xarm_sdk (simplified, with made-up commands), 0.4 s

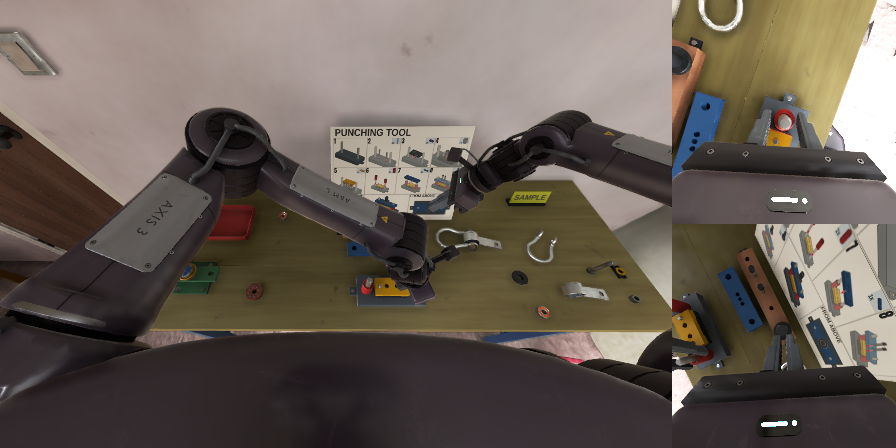R 508 -277 154, 16 39 -91, 93 -37 0, 7. L 311 -219 69, 10 -39 -91, -97 -26 0, 36. Base. Head 0 57. Camera 125 -3 652, 54 0 -84, 0 -100 0
right.set_servo_cartesian([507.9, -276.8, 153.8, 179.9, -25.0, 68.1])
right.set_gripper_position(51)
left.set_servo_cartesian([311.0, -219.4, 69.1, -180.0, -24.1, -75.2])
left.set_gripper_position(282)
base.move(0.0, 0.0, 0.0)
head.move(0.0, 57.0)

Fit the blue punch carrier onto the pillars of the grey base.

right.set_servo_cartesian([507.9, -279.3, 156.5, 179.9, -25.0, 67.6])
right.set_gripper_position(64)
left.set_servo_cartesian([310.8, -219.3, 74.8, -179.9, -23.9, -75.2])
left.set_gripper_position(334)
base.move(0.0, -0.1, 0.0)
head.move(0.1, 56.9)
